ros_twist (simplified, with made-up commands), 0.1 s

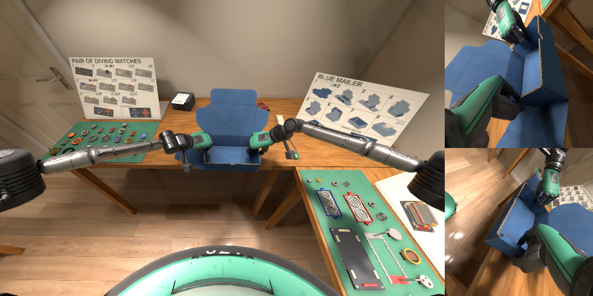R 510 -149 923, 21 -4 -98, 9 100 -2, 9, tips 15 31 124, 16 65 124, 6 44 63, -10 42 59, -22 41 54. L 535 77 926, 42 0 -91, -41 90 -19, 0, tips 14 -40 124, 17 -52 124, 6 -45 63, -10 -43 56, -22 -42 51. Base. Head 0 48. Camera 84 0 1449, 66 0 -75, 0 -100 0

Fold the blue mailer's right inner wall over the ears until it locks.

right_twist: {linear: {x: 0.002, y: 0.003, z: 0.003}, angular: {x: -0.63, y: -0.10, z: 0.00}}
right_gripper: {position: 0.000}
right_thumb: {thumb_x: 0.004, thumb_y: 0.050, thumb_z: -0.010}
right_index: {index_x: 0.008, index_y: -0.054, index_z: -0.007}
right_middle: {middle_x: 0.001, middle_y: -0.002, middle_z: -0.023}
right_ring: {ring_x: 0.001, ring_y: 0.007, ring_z: -0.027}
right_little: {little_x: -0.006, little_y: 0.007, little_z: -0.020}
left_twist: {linear: {x: 0.000, y: 0.000, z: 0.000}, angular: {x: 0.00, y: 0.00, z: 0.00}}
left_gripper: {position: 0.000}
left_thumb: {thumb_x: 0.000, thumb_y: 0.000, thumb_z: 0.000}
left_index: {index_x: 0.000, index_y: 0.000, index_z: 0.000}
left_middle: {middle_x: 0.000, middle_y: 0.000, middle_z: 0.000}
left_ring: {ring_x: 0.000, ring_y: 0.000, ring_z: 0.000}
left_little: {little_x: 0.000, little_y: 0.000, little_z: 0.000}
cmd_vel: {linear: {x: 0.000, y: 0.000}, angular: {z: 0.00}}
head: {pan: 0.00, tilt: 0.00}
